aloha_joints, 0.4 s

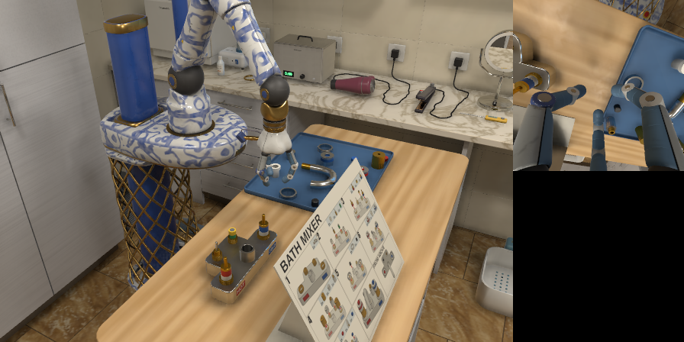R joints 18 23 -1 117 0 40 -97, 440 -127 128, 0 0 -100, 20 98 -1, 44, tips 0 -30 147, 26 15 147, -26 15 146. Torso joints 591. Base. Camera 959 -1096 810, -44 74 -52, 86 50 -2
[0.307, 0.408, -0.016, 2.045, 0.002, 0.690, -1.692, 0.31, 0.000, -0.030, 0.147, 0.026, 0.015, 0.147, -0.026, 0.015, 0.146, 0.591, 0.000, 0.000, 0.000]

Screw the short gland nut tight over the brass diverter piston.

[0.206, 0.352, 0.085, 2.211, -0.055, 0.586, -1.755, 0.31, 0.000, -0.030, 0.147, 0.026, 0.015, 0.147, -0.026, 0.015, 0.146, 0.591, 0.000, 0.000, 0.000]
